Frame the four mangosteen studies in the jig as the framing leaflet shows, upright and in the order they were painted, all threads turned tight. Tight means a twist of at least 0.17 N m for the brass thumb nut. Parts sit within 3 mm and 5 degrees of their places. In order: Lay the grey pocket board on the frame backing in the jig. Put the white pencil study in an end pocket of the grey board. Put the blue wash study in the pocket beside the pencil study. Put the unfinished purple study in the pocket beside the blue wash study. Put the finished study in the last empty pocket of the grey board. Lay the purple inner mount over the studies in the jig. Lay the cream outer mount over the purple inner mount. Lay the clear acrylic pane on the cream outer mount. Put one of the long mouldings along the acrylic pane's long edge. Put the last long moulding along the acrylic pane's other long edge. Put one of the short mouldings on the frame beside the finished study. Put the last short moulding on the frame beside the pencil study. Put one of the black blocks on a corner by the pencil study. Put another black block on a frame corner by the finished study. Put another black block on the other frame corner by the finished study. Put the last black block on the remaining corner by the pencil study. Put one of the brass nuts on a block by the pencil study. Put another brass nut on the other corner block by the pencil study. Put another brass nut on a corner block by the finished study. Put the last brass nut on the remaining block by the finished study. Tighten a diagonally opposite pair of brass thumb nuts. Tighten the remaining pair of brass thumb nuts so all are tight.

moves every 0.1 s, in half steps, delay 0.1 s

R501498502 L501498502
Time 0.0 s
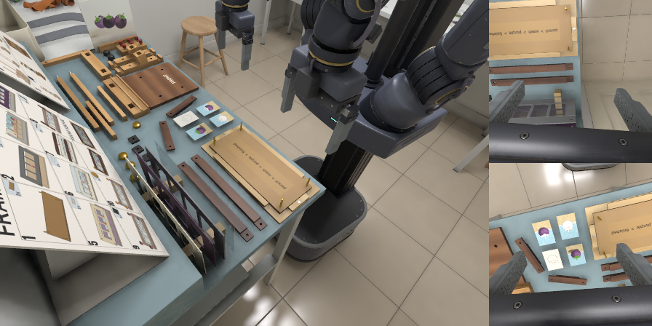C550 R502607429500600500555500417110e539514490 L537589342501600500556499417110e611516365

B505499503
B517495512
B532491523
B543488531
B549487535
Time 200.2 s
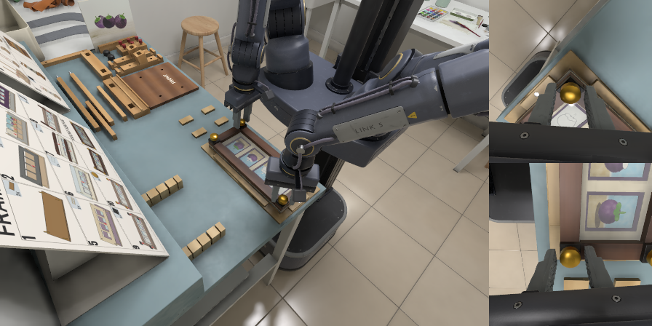C550 R511651413500600500450500413034e515517433 L538651344500600500400500494034e593539326

R501498502500392500500 L501500502500390500500
R501498502500388500500 L501500502502386499500e485484517
R501500502500390500500 L501498502502388499500
R501500502500392500500 L501498502500390500500
R501498502500390500500 L499498503500390500500
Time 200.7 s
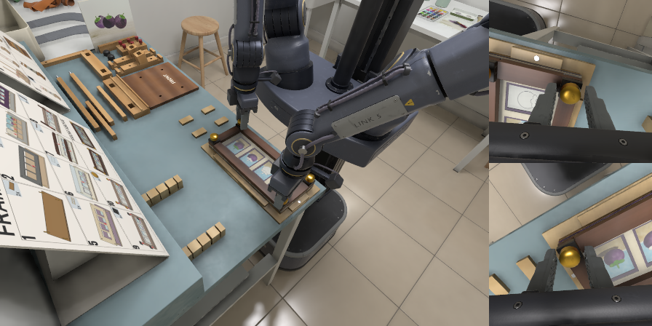C550 R511651413500600500549500413034e507518437 L538651344500600500455500410034e589534332

R499498503500390500500 L501498502502390499500e486486518
R501500502500388500500 L501498502502388499500
R501500502500390500500 L501500502500390500500
R501500502500392500500 L501500502500390500500
R501498502500392500500 L501498502500390500500
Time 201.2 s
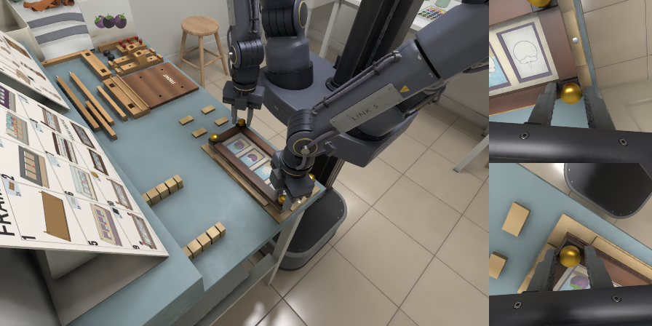C550 R511651413500600500600500500034e497522442 L538652344500600500555500417034e584529338

R501498502500390500500 L501498502502390499500e483488522
R501500502498390501500 L501498502502390499500
R503500501498390501500 L501498502500390500500
R503498501500388500500 L501498502500388500500
R501498502500388500500 L501500502500388500500e481490526
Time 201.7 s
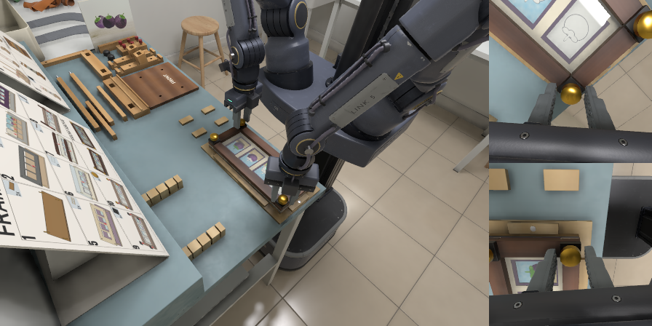C550 R511651413500600500550500586034e490525447 L538651344500600500600500507034e578525346

R501500502500390500500 L500500500500390500500
R501500502500390500500 L503498501500390500500
R501500502498392501500 L503498501500392500500
R501498502498390501479 L501500502500390500479
R503498501500390500500e474520511 L501500502500390500500
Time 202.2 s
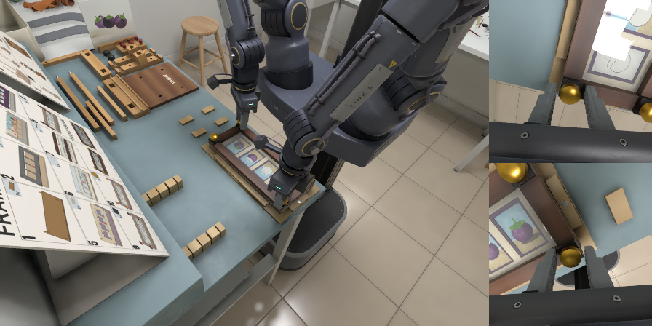C550 R511651413500600500451500587034e484529450 L538651344500600500544500590034e572523355

R500500500500396500500 L501498502500398500500
R500500500500436500500 L503498501500438500500
R503498501498478501500 L501498502500478500500
hold
R503498501500500500500
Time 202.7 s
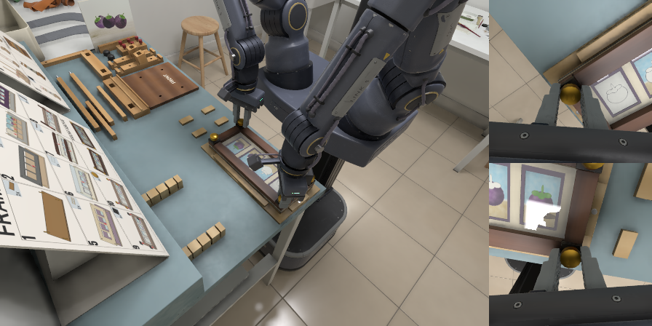C550 R511651413500600500415500553023e481532451 L538651344500600500496500600024e569522360

hold
hold
R503498501500546500500 L503498501500548500500
R503498501500594500500 L503498501500594500500
R503498501500610500500 L503498501500610500500
